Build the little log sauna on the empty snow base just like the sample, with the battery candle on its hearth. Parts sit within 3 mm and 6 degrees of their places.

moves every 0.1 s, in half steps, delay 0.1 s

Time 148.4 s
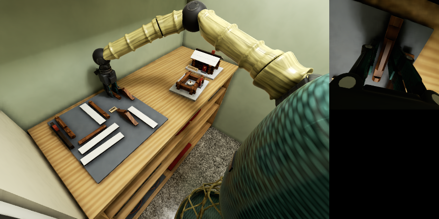C547 R422653429501600500564500577030e533547432

hold
hold
hold
R501498498500500500490
hold
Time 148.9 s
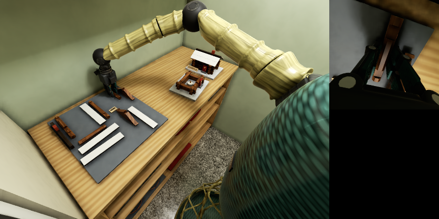C547 R423653429501600500564500577019e533547432

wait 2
R498496499
R498482499
R503462499
R511434501e521466507
R522416505e536458512
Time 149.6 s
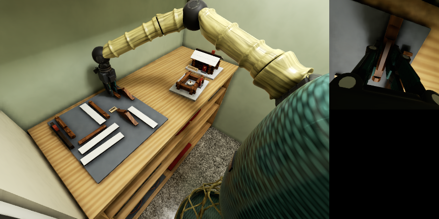C547 R423647429501600500564500577019e536543433

R551426515500498500500e560456524
R582450524e583462536
R600474529498498499500e595474543
R605490532498496499500e598486542
R605498532e600490538
